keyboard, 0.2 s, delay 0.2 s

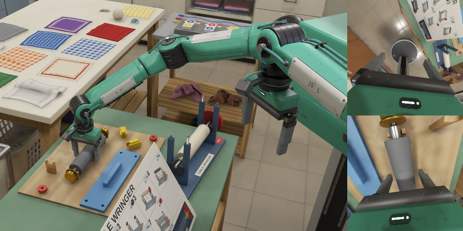R -278 958 1159, 0 100 0, -96 0 29, 75. L 217 507 708, 0 100 0, -48 0 88, 110. Base. Camera 999, 2 55 83, 100 -4 0

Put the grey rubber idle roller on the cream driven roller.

R> f1 x40
